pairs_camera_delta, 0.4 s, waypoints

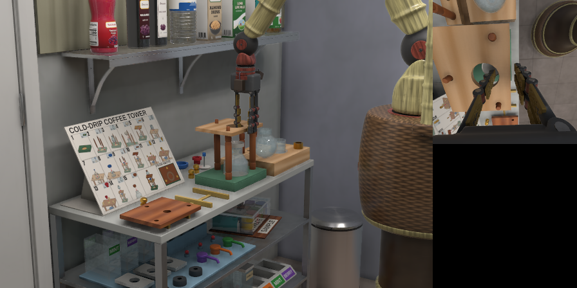R 98 -61 2164, 0 97 24, 82 14 -56, 42. Base. Camera 657, 0 -97 -24

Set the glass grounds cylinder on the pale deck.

position x=+3 y=-26 z=+0 rotation rx=-0.3 ry=+0.1 rz=-0.1 | base forward=-1 left=-1 turn_left=+0.0
